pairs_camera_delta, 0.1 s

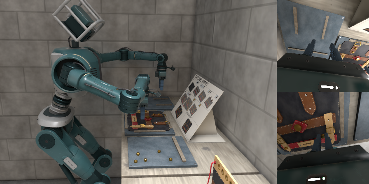R 23 136 1301, -2 96 27, 7 27 -96, 13. L 158 -30 1640, -2 96 27, 6 27 -96, 48. Base. Camera 539, 2 -96 -27

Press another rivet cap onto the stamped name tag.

R: position x=-24 y=-15 z=+52 rotation rx=+0.2 ry=-0.1 rz=+0.1 grip=-6 | L: position x=+0 y=+0 z=+0 rotation rx=-0.1 ry=+0.0 rz=+0.1
